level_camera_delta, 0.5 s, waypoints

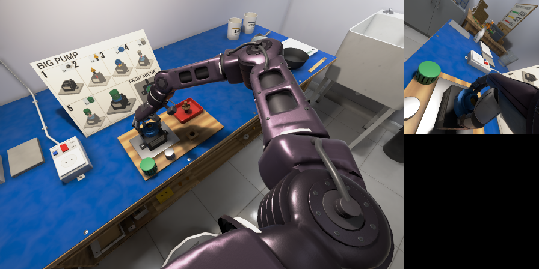R -189 485 393, 1 100 0, -97 1 -25, 50, tips 13 7 105, 20 70 105, 6 70 105, -8 34 49, -18 33 45. Base. Camera 580, 0 80 60, 100 0 0

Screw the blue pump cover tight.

R501501500500561501484t503536491i498480497m499481495r499502499l500501499 B500500500
